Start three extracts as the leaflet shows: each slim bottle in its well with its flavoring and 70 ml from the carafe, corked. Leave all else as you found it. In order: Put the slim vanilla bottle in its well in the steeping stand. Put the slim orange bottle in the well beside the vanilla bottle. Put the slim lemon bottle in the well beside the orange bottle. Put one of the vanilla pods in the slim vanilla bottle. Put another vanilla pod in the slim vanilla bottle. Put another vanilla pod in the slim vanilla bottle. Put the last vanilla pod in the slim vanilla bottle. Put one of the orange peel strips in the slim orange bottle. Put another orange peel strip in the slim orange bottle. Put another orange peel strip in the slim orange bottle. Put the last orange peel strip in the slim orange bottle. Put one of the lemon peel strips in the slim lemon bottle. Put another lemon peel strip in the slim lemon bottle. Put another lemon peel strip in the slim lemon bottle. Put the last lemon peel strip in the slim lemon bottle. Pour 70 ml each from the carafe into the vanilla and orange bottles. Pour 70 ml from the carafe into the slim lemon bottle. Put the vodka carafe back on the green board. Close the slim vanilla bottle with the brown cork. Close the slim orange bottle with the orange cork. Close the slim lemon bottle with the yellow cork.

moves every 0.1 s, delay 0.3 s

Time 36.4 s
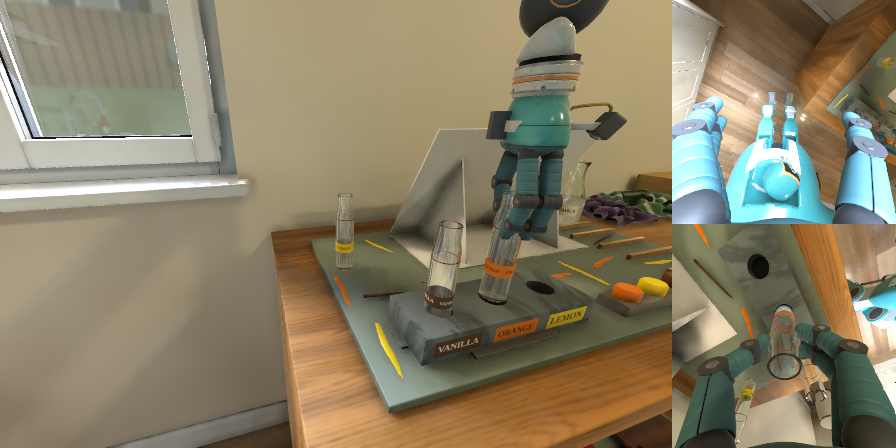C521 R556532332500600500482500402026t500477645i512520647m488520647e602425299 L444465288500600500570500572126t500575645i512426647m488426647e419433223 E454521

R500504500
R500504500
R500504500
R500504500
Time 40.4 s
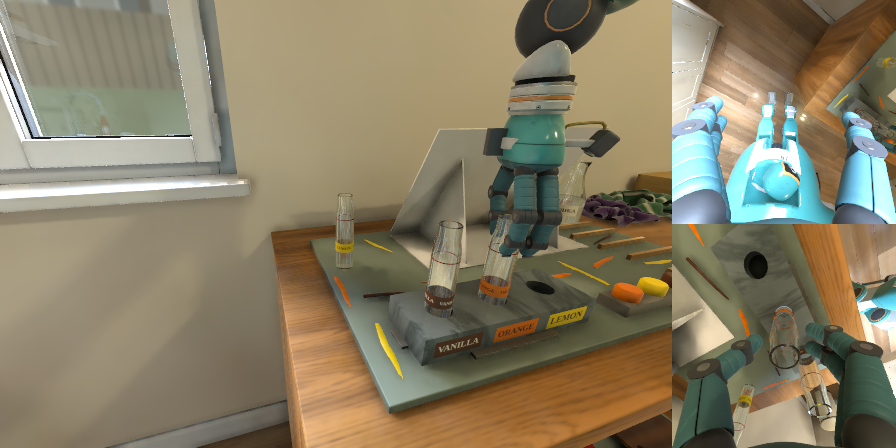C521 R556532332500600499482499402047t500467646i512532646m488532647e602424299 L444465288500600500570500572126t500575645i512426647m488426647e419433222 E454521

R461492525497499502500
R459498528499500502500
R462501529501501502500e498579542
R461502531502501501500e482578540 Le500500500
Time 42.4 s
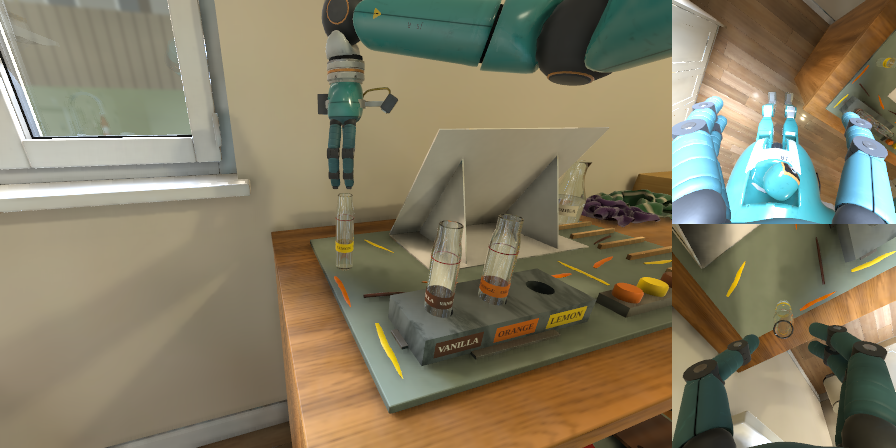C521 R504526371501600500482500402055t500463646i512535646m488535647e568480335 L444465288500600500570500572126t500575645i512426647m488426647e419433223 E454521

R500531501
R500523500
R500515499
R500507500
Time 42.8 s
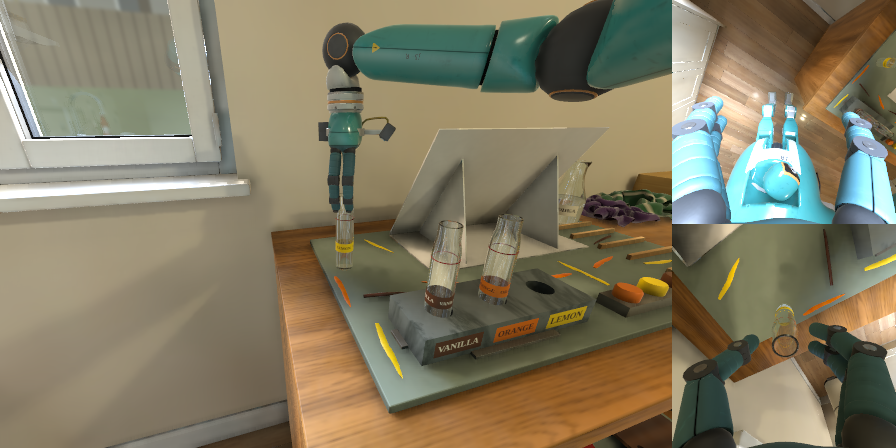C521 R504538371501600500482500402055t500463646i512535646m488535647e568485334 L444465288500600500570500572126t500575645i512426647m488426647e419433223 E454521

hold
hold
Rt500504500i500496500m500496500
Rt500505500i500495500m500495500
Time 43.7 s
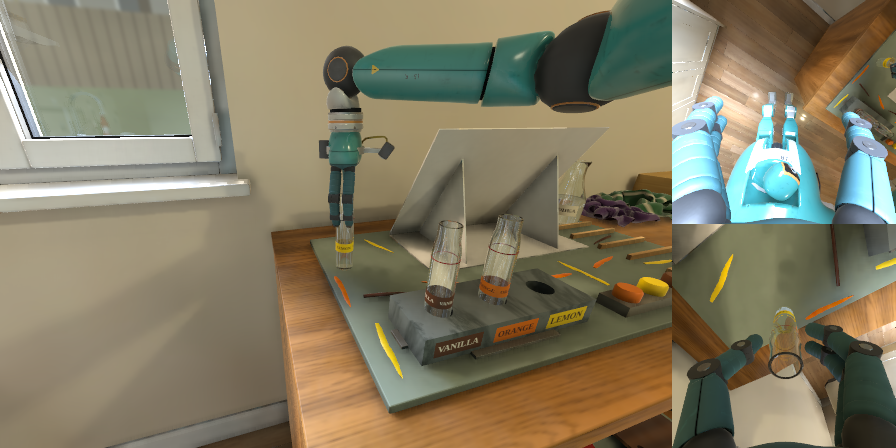C521 R504542371501600500482500402044t500469646i512530646m488530647e569487334 L444465288500600500570500572126t500575645i512426647m488426647e419433223 E454521

Rt500505500i500496500m500494500
Rt500505500i500496500m500494500
Rt500505500i500496500m500494500
Rt500500499i500496500m500499499
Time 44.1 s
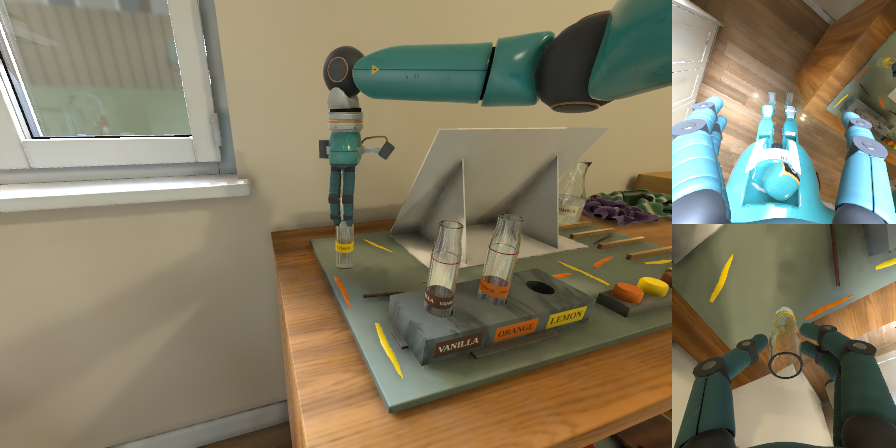C521 R505542371501600500482500402032t500475646i512524646m488524647e569487334 L444465288500600500570500572126t500575645i512426647m488426647e419433223 E454521

Rt500502499i500499500m500497499
Rt500509497i500496499m500493498
Rt500516495i500492497m500489496
Rt500518493i500489496m500486495
Rt500517494
hold
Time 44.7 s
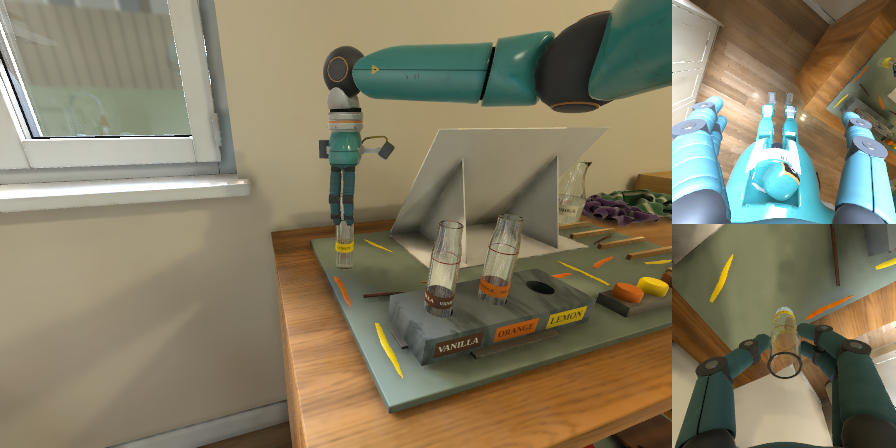C521 R505542371501600500482500402027t500477645i512522646m488522647e569487334 L444465288500600500570500572126t500575645i512426647m488426647e419433223 E454521

Ri500489497
hold
R500499499
R501497499
R503494499
R510489496501499500500
R519486493501497501500
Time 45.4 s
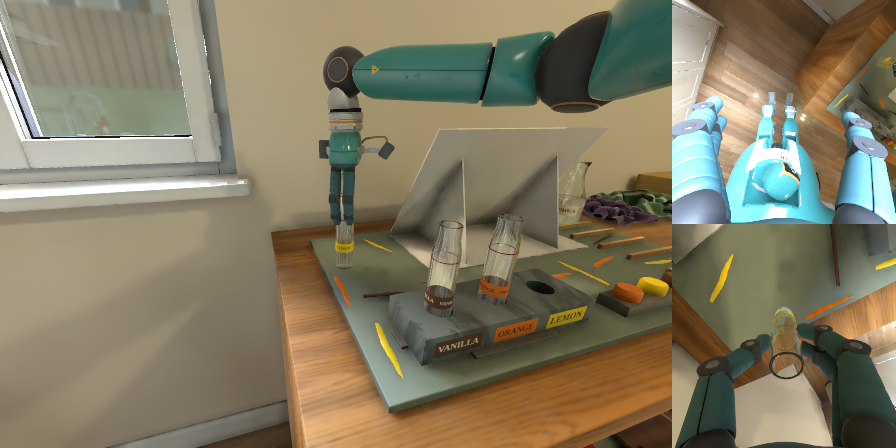C521 R505542371501600500482500402026t500478645i512521646m488522647e569487334 L444465288500600500570500572126t500575645i512426647m488426647e419433223 E454521

R531484489501496500500
R540484485501495500500
R545485483501495499500
R546487483501495499500
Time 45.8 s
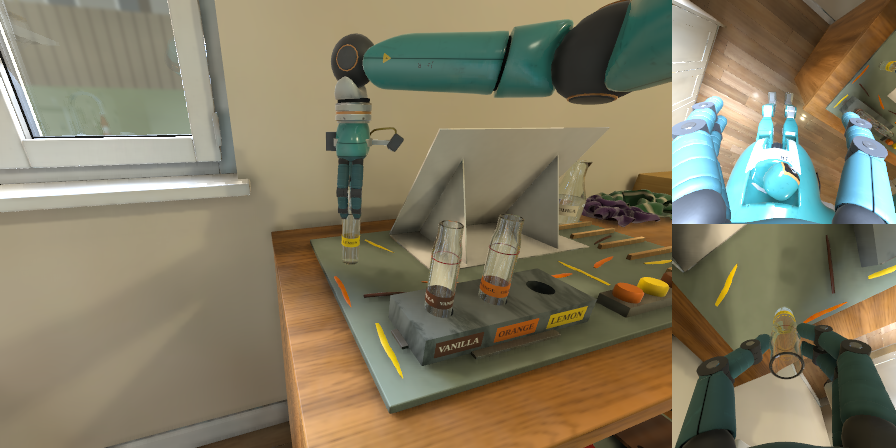C521 R511537369500600501485501401026t500478645i512521646m488522647e578482332 L444465288500600500570500572126t500575645i512426647m488426647e419433222 E454521

R547488482500496499500
R547488481499496498500
R546488480498495498500
R545489479498495499500
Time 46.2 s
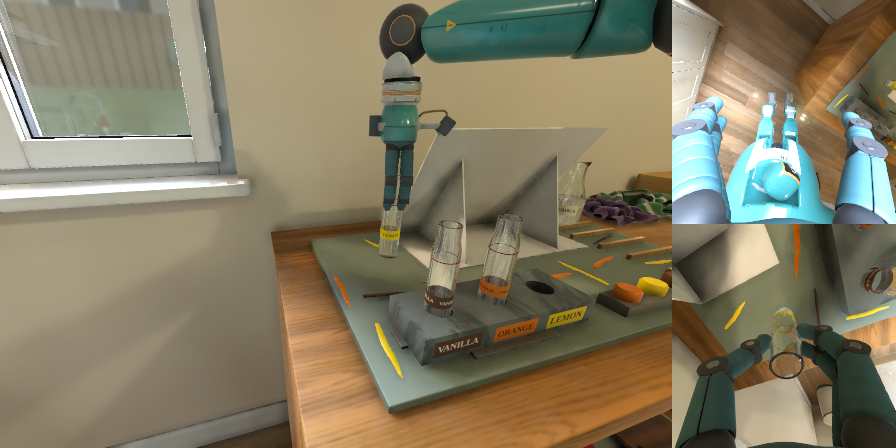C521 R530531362501600504492504400026t500478645i512521646m488522647e598466324 L444465288500600500570500572126t500575645i512426647m488426647e419433223 E454521

R545491478498495499500e499425459
R545492477498495500500e497442460
R546494477498496501500e500457461
R545498477498496501500
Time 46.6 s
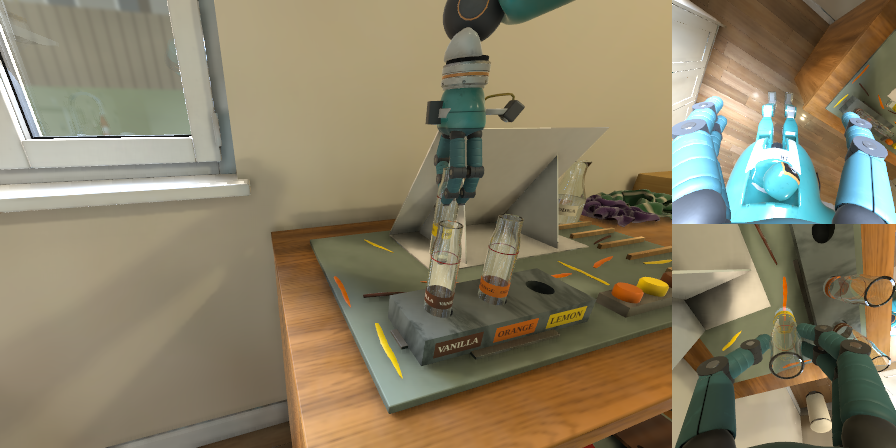C521 R550526352503600502499502400026t500478645i512521646m488522647e603435308 L444465288500600500570500572126t500575645i512426647m488426647e419433222 E454521

R539504478499497502500
R532507481499497502500
R521507487
R512506493
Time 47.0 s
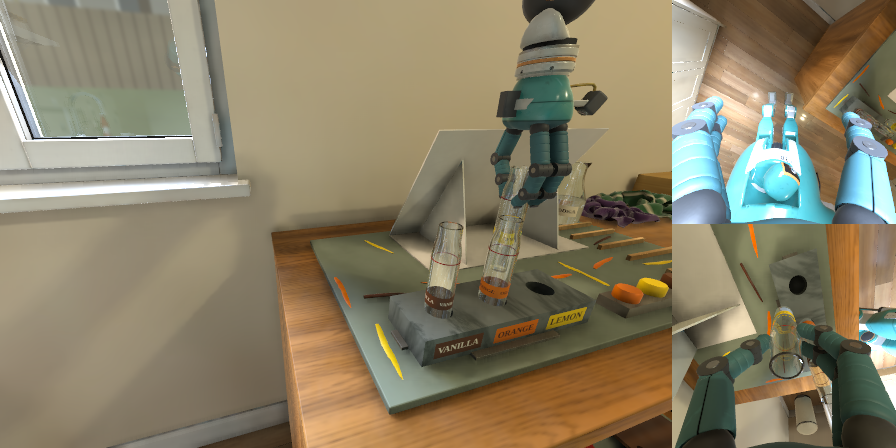C521 R570525342501600500506500400026t500478645i512521646m488522647e603421292 L444466288500600500570500572126t500575645i512426647m488426647e419433223 E454521

R505504497
Rt500516495i500488496
hold
hold
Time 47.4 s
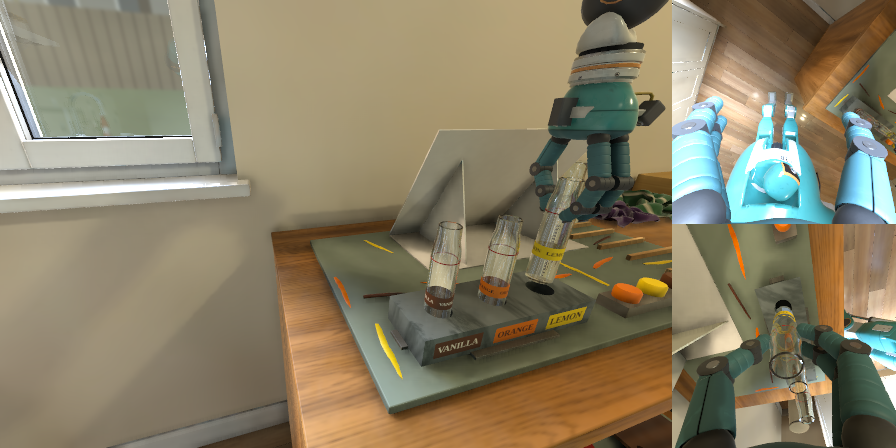C521 R578528337500600500507500400026t500478645i512521646m488522647e604419289 L444466288500600500570500572126t500575645i512426647m488426647e419433223 E454521

R501502501
R501504502
R501506503499500499500
R501505503
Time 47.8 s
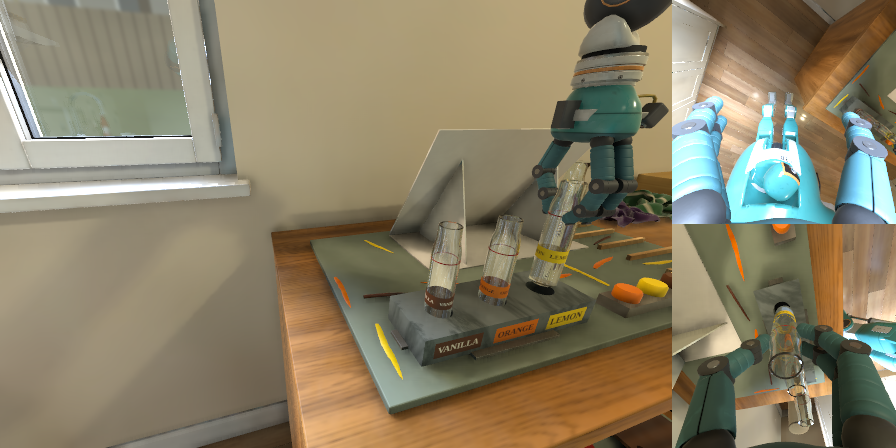C521 R578528337500600500508500400026t500478645i512521646m488522647e604419290 L444466288500600500570500572126t500575645i512426647m488426647e419433222 E454521

R501503502
hold
hold
hold
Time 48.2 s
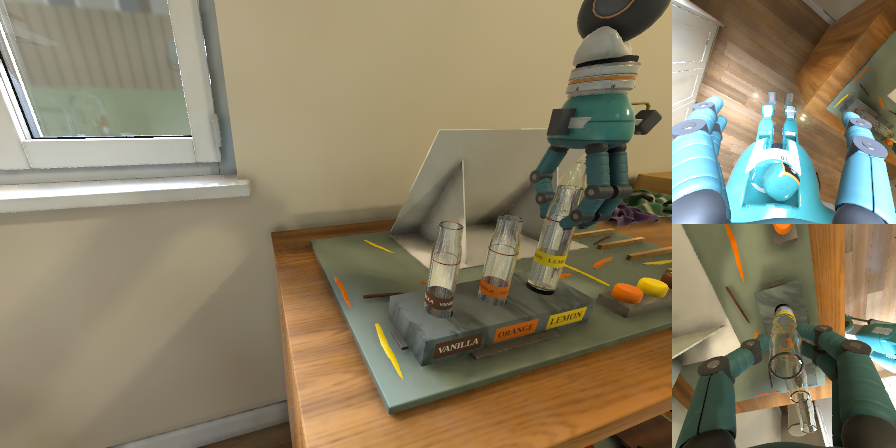C521 R578531338501600499508499400026t500478645i512521646m488522647e604421292 L444466288500600500570500572126t500575645i512426647m488426647e419433222 E454521

R500500500
R500502500
R500504500
R500505500
R500504500
R500504500
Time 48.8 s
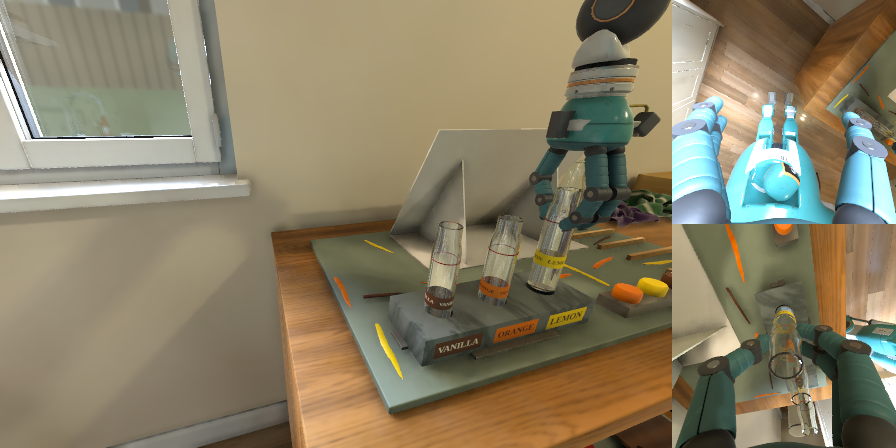C521 R578532338501600499508499400026t500478645i512521646m488522647e604421292 L444466288500600500570500572126t500575645i512426647m488426647e419433222 E454521

R500504500
R500504500
R500504500
R500505500
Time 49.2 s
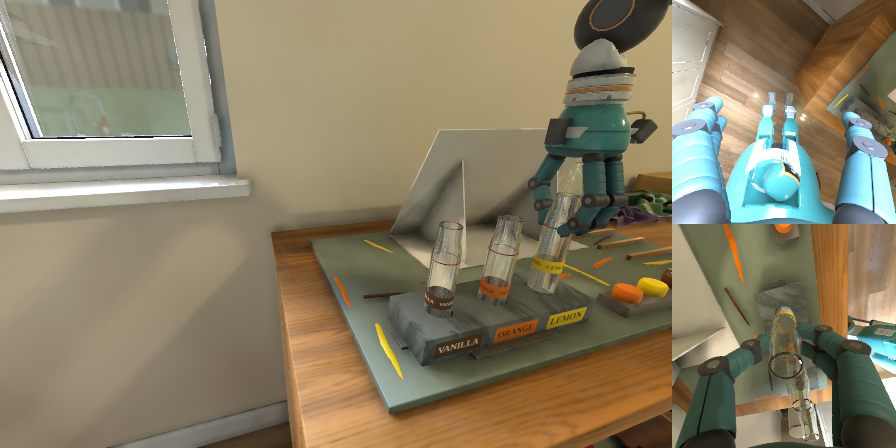C521 R578534338501600499507499400026t500478645i512521646m488522647e604422294 L444466288500600500570500572126t500575645i512426647m488426647e419433222 E454521

R500505500
R500504500
R500504500
R500504500
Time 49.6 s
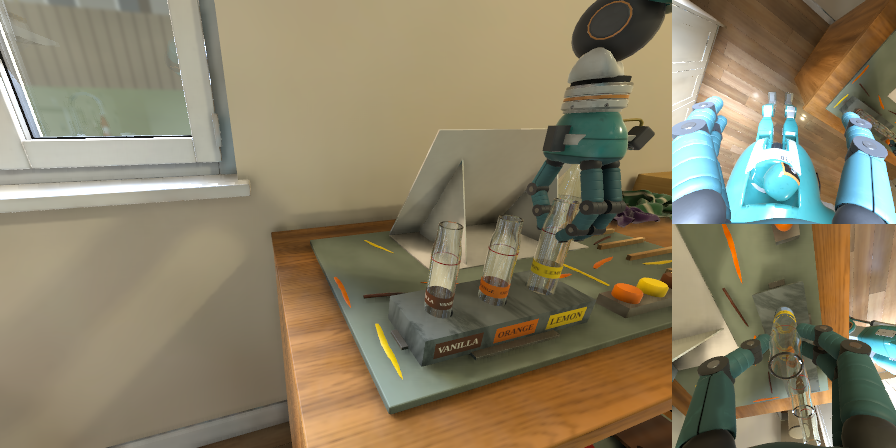C521 R578536338501600499508499400026t500478645i512521646m488522647e604423295 L444466288500600500570500572126t500575645i512426647m488426647e419433222 E454521

R500504500
R500504500
R500504500
R500504500
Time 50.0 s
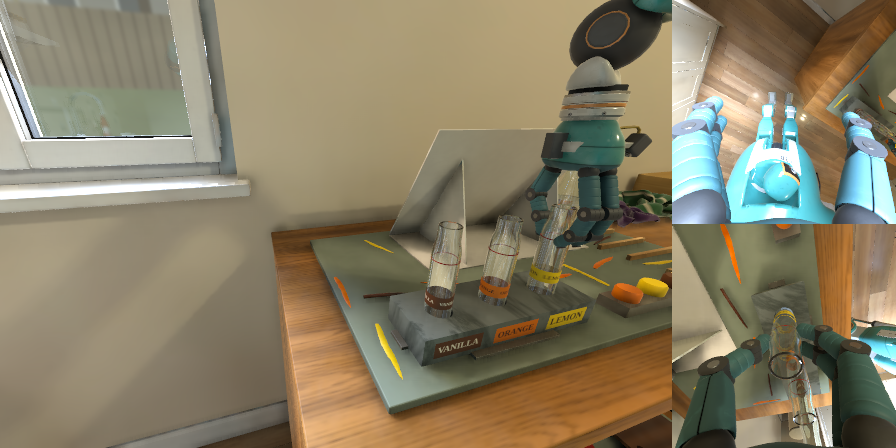C521 R578538338501600499507499400026t500478645i512521646m488522647e604424296 L444466288500600500570500572126t500575645i512426647m488426647e419433222 E454521

R499503500
hold
hold
hold
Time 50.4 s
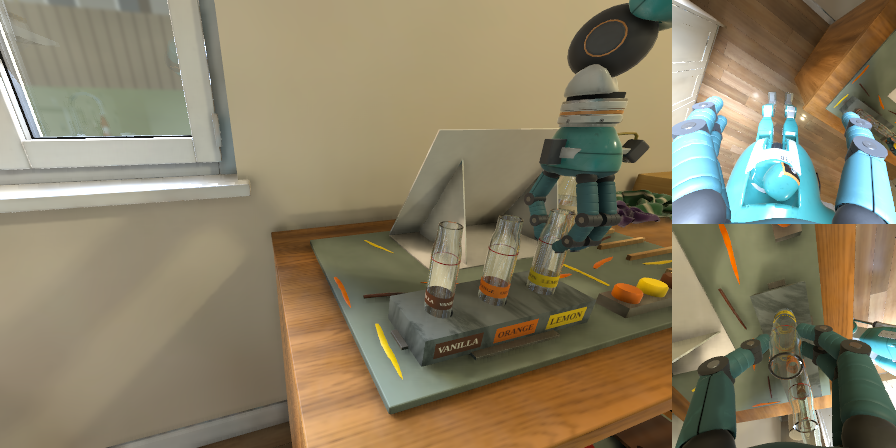C521 R578539338501600499508499400026t500478645i512521646m488521647e604425297 L444466288500600500570500572126t500575645i512426647m488426647e419433222 E454521

R500500500
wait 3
R500500500
hold
hold
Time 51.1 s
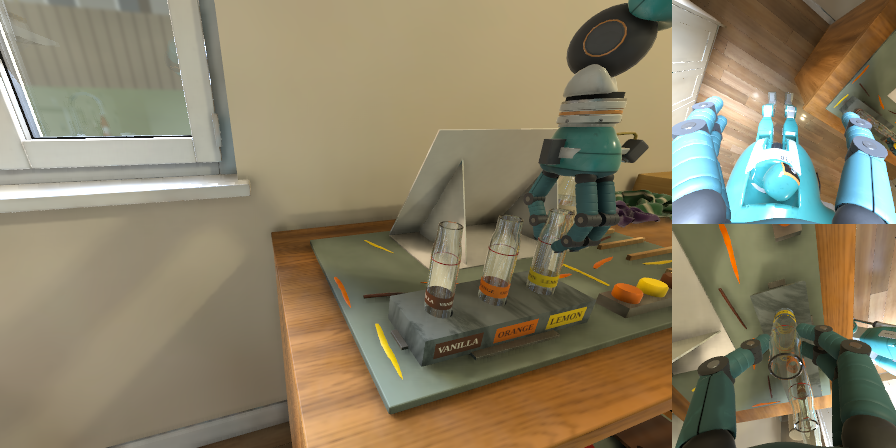C521 R578539338501600499508499400029t500476646i512522646m488522647e604425297 L444466288500600500570500572126t500575645i512426647m488426647e419433222 E454521

hold
Rt500511496i500491497m500491497
Rt500503499i500497499m500497499
Rt500499500i500501500m500501500
Rt500498500i500502500m500502500
Rt500497500i500503500m500503500
Rt500496500i500504500m500504500
Rt500492500i500508500m500508500
hold
Rt500496500m500504500
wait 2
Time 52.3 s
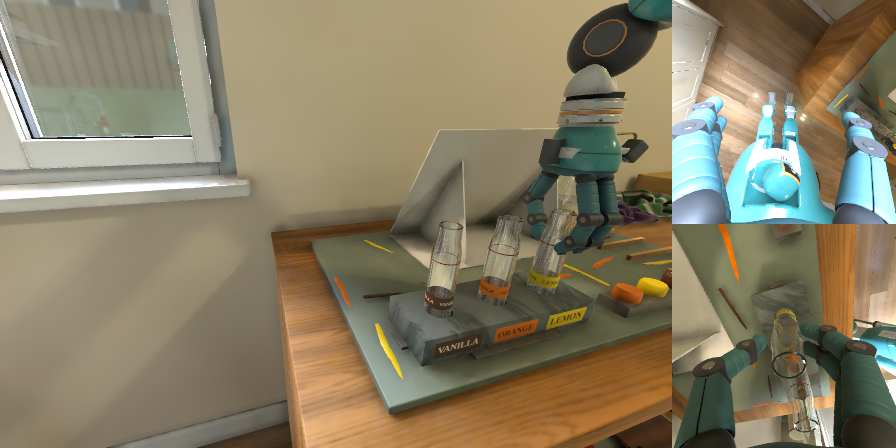C521 R578539338501600499508499400042t500470646i512528646m488529647e604425297 L444466288500600500570500572126t500575645i512426647m488426647e419433222 E454521

hold
R500499500
R500496500
R500490499
R500484499
R500481500
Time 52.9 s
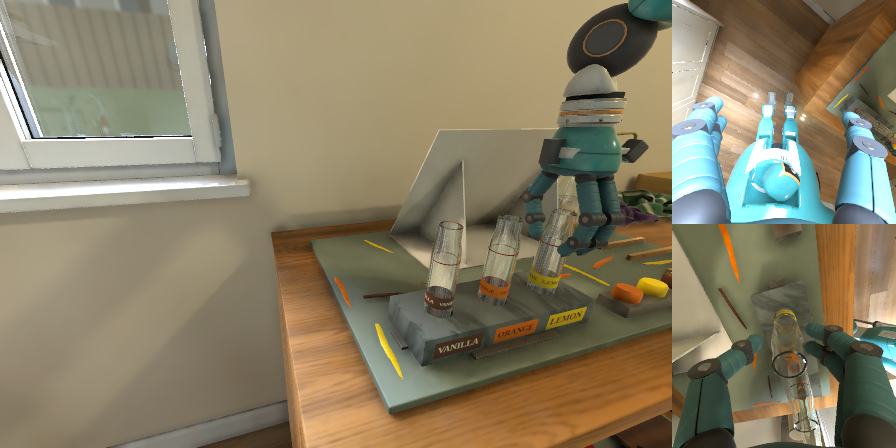C521 R578539338501600499508499400047t500468646i512531646m488531647e604424297 L444466288500600500570500572126t500575645i512426647m488426647e419433222 E454521

R500482500
R500487500
R500491500
hold
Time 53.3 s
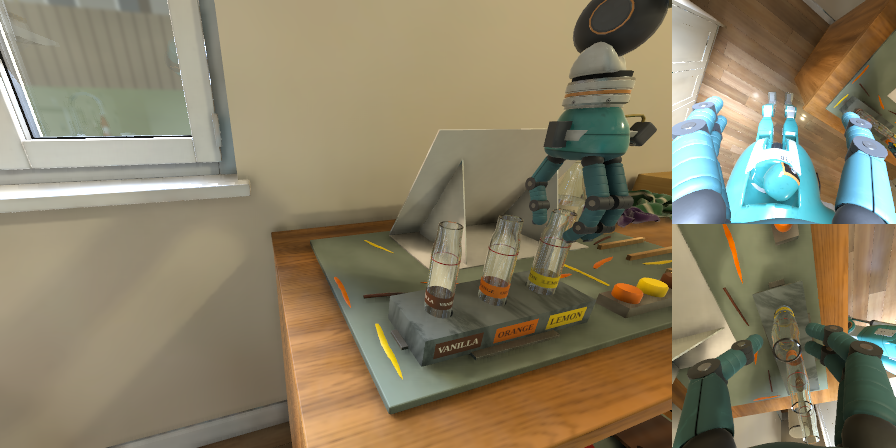C521 R578532338501600499508499400047t500468646i512532646m488531647e604420292 L444466288500600500570500572126t500575645i512426647m488426647e419433222 E454521

hold
hold
Rt500498501i500502501m500502501
Rt500487503i500512503m500513503
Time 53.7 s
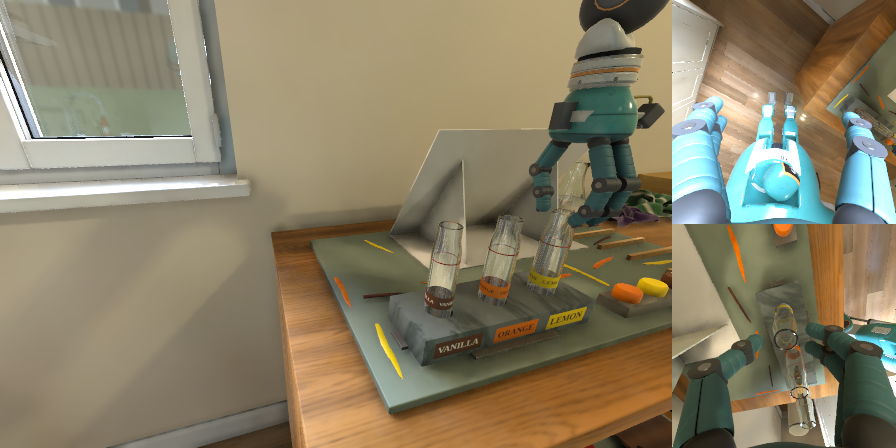C521 R578529338501600499508499400047t500468646i512532646m488531647e604419290 L444466288500600500570500572126t500575645i512426647m488426647e419433222 E454521

Rt500476503i500527503m500527502
Rt500466500i500532501m500532500
Rt500472498i500529497m500529497
Rt500483497i500518497m500519497
Rt500490497
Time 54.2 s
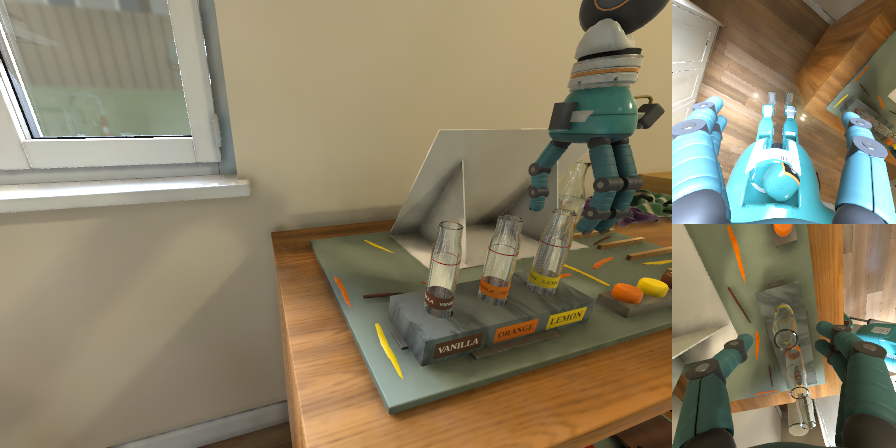C521 R578529338501600499508499400094t500444649i512556650m488555650e604419290 L444466288500600500570500572126t500575645i512426647m488426647e419433222 E454521

hold
Rt500498499
R499499501499499500500t500509500i500492500m500491500
R498498502t500512500i500488500m500488500
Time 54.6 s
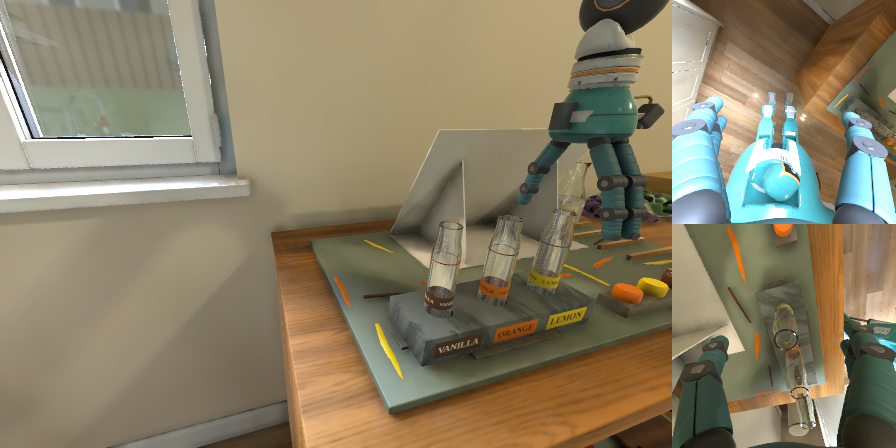C521 R578529338501600499508499400126t500425646i512574647m488574647e604419290 L444466288500600500570500572126t500575645i512426647m488426647e419433222 E454521

R496496503499500500500t500511499i500490499m500489499
R493494503498500500500t500508499i500491499m500490499
R490494505497500500500t500507500i500490500m500489500
R487494507497500500500t500506500i500489500m500488500
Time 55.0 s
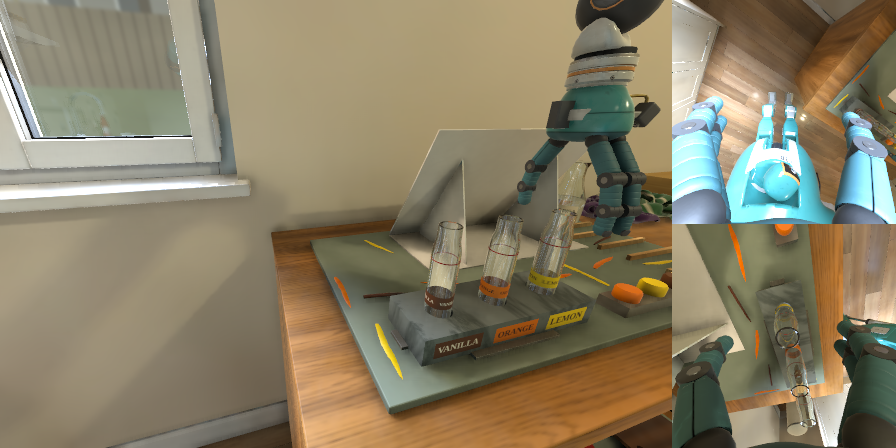C521 R577528339501600498508498400109t500436646i512562647m488563647e604420291 L444466288500600500570500572126t500575645i512426647m488426647e419433222 E454521

R485495507497500500500t500506500i500488500m500488500
R484496507497500499500t500506500i500489498m500488496
R484497507497500499500t500507500i500489493m500488491
R484497507498500500500t500508500i500488487m500487485
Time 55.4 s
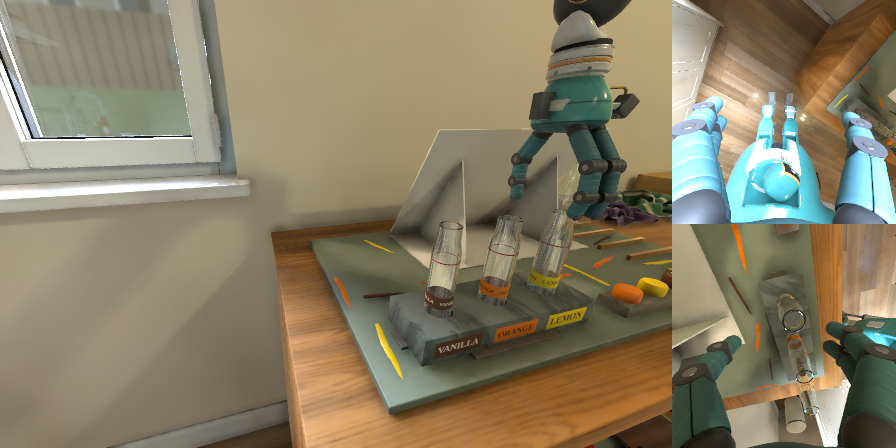C521 R572525341501600493508493401088t500445645i512550647m488549647e604422295 L444466288500600500570500572126t500575645i512426647m488426647e419433222 E454521

R484498506498500500500t500509497i500488486m500489488
R483499506498500500500t500509493i500489491m500490493
R483500506t500509490i500490496m500490498
R483500506499500500500t500513487i500491499m500488499
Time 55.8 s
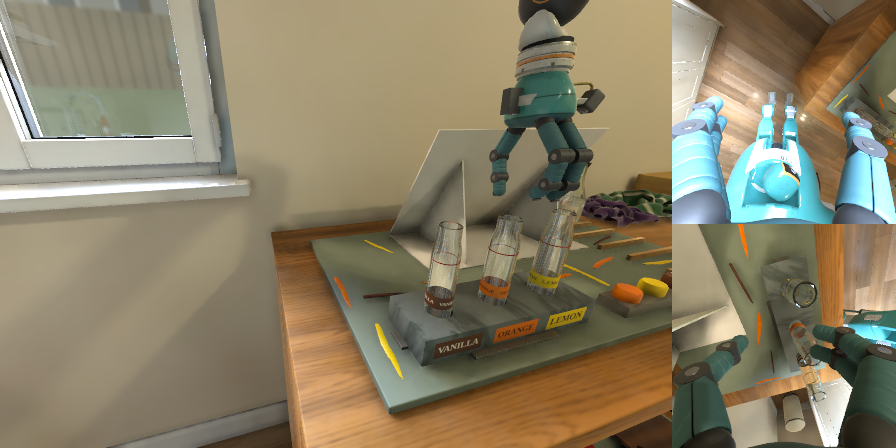C521 R565524344502599489508489401062t500454645i512533635m488532633e603427300 L444466288500600500570500572126t500575645i512426647m488426647e419433222 E454521

R483500505498500500500t500511490i500489499m500494499
R483501505t500508495i500495500m500495500
R483502505499500500500t500505498i500495500m500497500
R483502504t500505500
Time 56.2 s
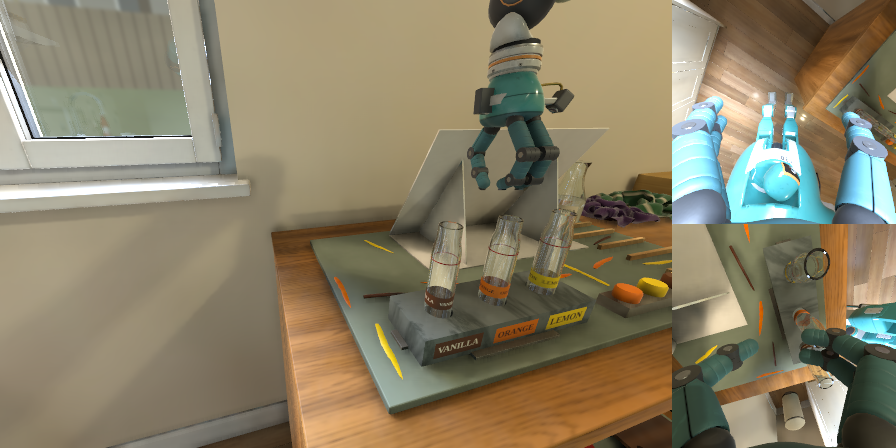C521 R557524346502599487508487401035t500469631i512522631m488520631e604434306 L444466288500600500570500572126t500575645i512426647m488426647e419433222 E454521

R483503504t500507500
R483503504499500500500t500507500
R483504504t500506500
R483505503t500500499i500499500m500499500
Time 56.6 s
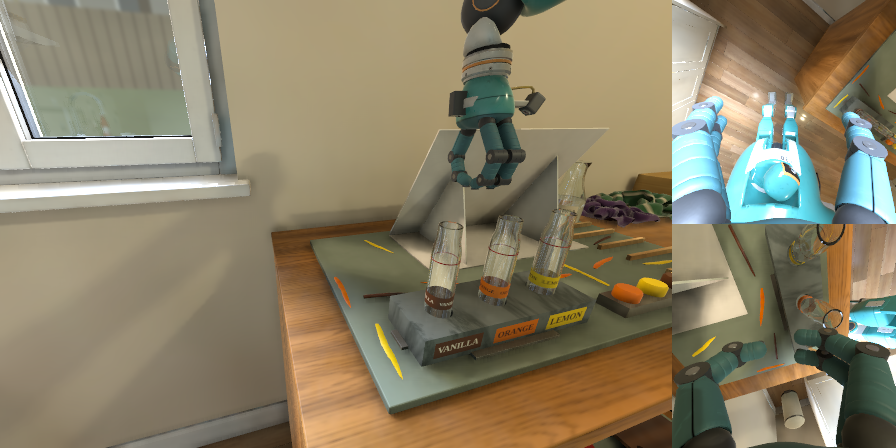C521 R549525349502599485508485401023t500477630i512517631m488517630e604444312 L444466288500600500570500572126t500575645i512426647m488426647e419433222 E454521

R483506502t500502499i500497499m500497499
R483506503499500500500t500501500i500499500m500499500
R484508503t500503499i500498499m500498499
R485510502t500501501i500502501m500501501
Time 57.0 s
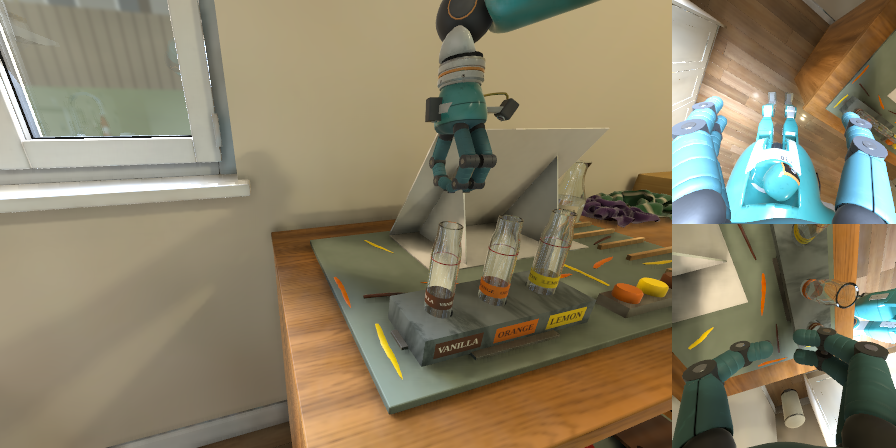C521 R542527350502599484508484402019t500480629i512516630m488516630e603456318 L444466288500600500570500572126t500575645i512426647m488426647e419433222 E454521

R486510501
R486510501499500500500t500500501
R487512501i500501500m500501500
R488513501499500500500
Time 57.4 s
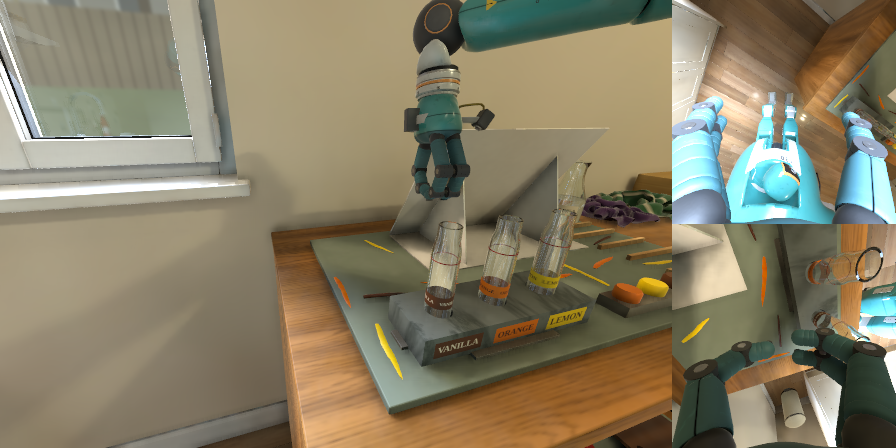C521 R535531351502599483508483402017t500482629i512516631m488516631e599467323 L444466288500600500570500572126t500575645i512426647m488426647e419433222 E454521

R489514501499500500500
R490515501498500500500
R491516501
R492516500499499500500
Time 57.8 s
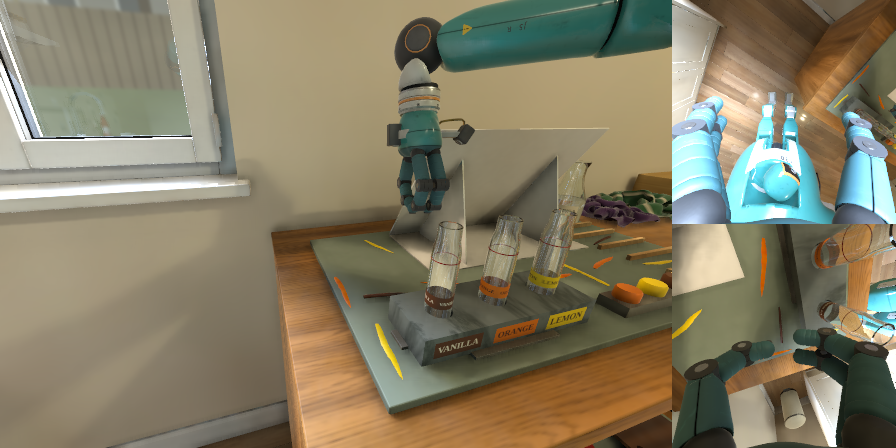C521 R530536351502598481508481402018t500482630i512517631m488517631e594474326 L444466288500600500570500572126t500575645i512426647m488426647e419433222 E454521

R494516500499499500500
R495517500498500500500
R495517499
R496518499499500500500
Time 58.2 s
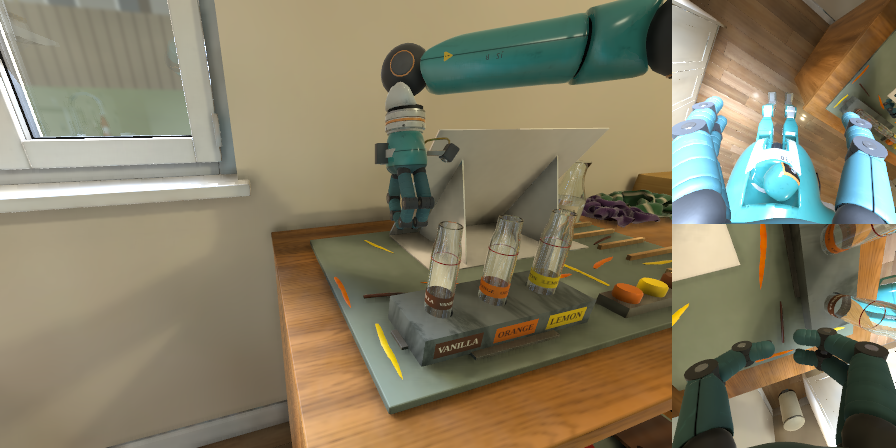C521 R527543351502598479509479403018t500482630i512517631m488517631e590480328 L444466288500600500570500572126t500575645i512426647m488426647e419433222 E454521

R498518499
R498518498499500500500
R499516498
R499515497
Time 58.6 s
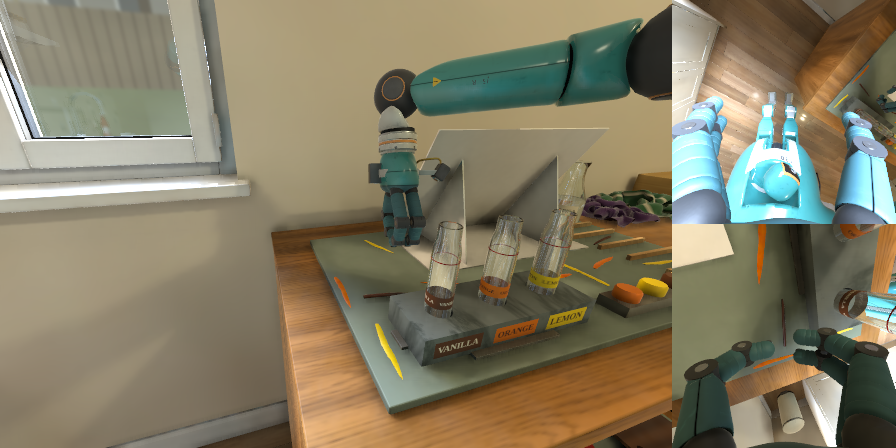C521 R525551351502597477509476403018t500482630i512517631m488517631e588485328 L444466288500600500570500572126t500575645i512426647m488426647e419433222 E454521

R499512498499500500500
R500507499
R500503500
hold
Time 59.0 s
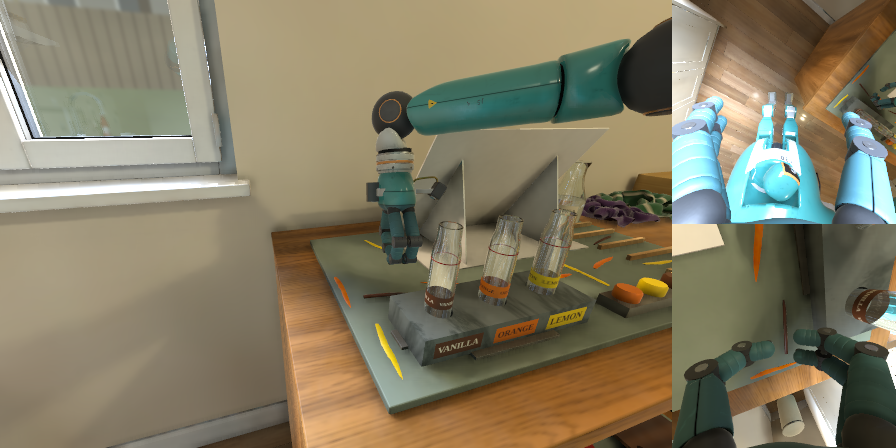C521 R525558350502597475509475404018t500482630i512517631m488517631e587489328 L444466288500600500570500572126t500575645i512426647m488426647e419433222 E454521

hold
hold
R500504498
R501509497
R501516496501500500500
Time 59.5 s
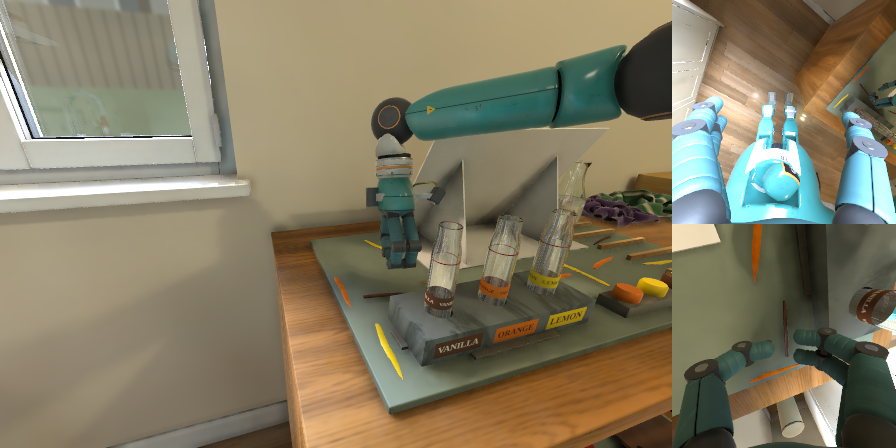C521 R525559350502597475509475404018t500482630i512517631m488517631e587489328 L444466288500600500570500572126t500575645i512426647m488426647e419433222 E454521

R501520495
R501521494
R501518495
R500512497
